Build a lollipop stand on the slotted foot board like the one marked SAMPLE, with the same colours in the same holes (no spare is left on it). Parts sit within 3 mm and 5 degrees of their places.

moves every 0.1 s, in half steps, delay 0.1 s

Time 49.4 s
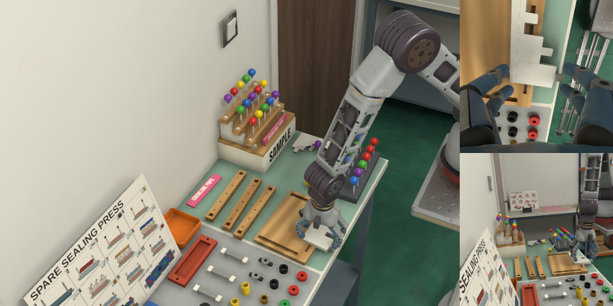C543 R547823516501598519594505467078t518453647i518546647m482545646r482454647e588678524

R517498488542450500500t500499500
R519500487543450502500
R520500489544450504500
R520502491542448507500
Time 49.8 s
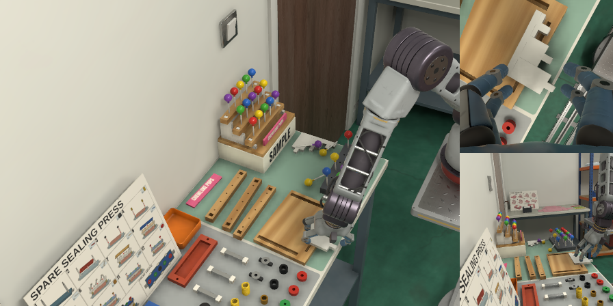C543 R550822514489589545599510504080t518452646i518547647m482547646r482453647e591681511

R520500491541448509500
R520500491541448509500
R518502492539448510500
R521502493537446510500
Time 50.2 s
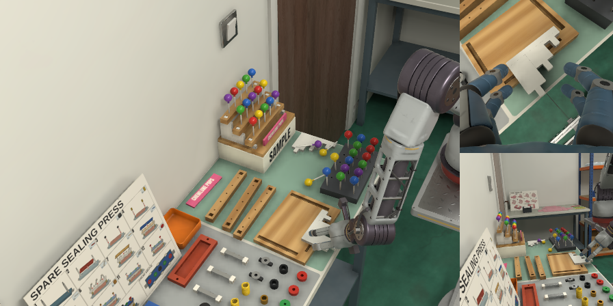C543 R553822513465572559590510542080t518452647i518548647m482548646r482452647e597686498

R521502495536444511500
R520502495534444512500
R514504497527446512500
R509504501522452509500
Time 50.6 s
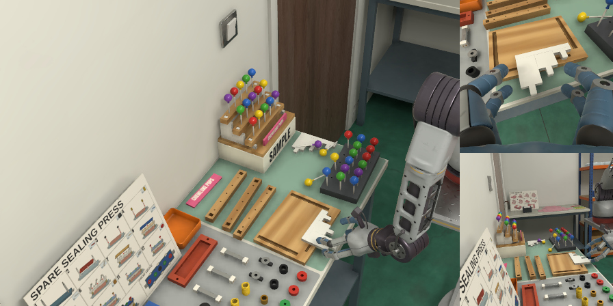C543 R556821512438555555567502574080t518452647i518548647m482548646r482452647e602693487

R496510508513470506500
R486516513507486502500
R485512512
R494506506
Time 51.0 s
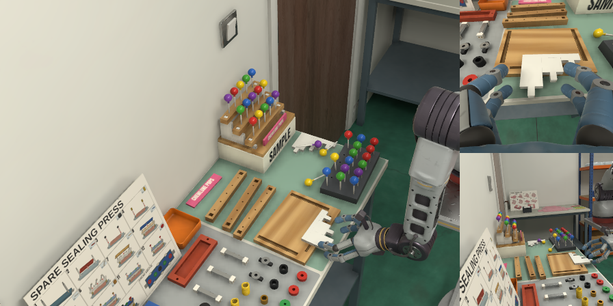C543 R554824514429551549556499583080t518452647i518548647m482548646r482452647e599697485

hold
hold
R491506510499502503500
R483512518
R478516522499500503500
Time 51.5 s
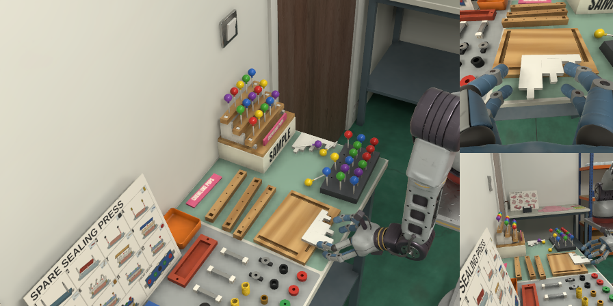C543 R553824515429550549557500582080t518452647i518548647m482548646r482452647e597699485

R482512515
R488508508
hold
hold
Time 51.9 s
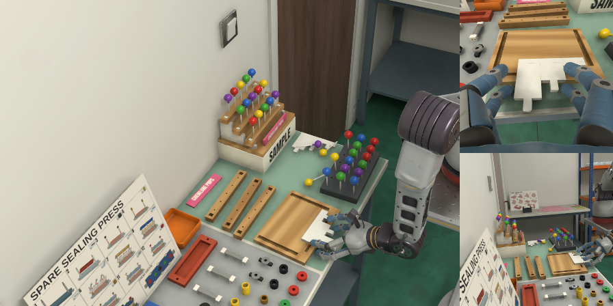C543 R550827518428550549556500583080t518452647i518548647m482548646r482452647e594701486

Rt500502500i500498500m500498500r500501500
Rt500506500i500495500m500494500r500505500
Rt500509500i500491500m500491500r500508500
Rt500511500i500489500m500490500r500511500
Rt500505500m500491500
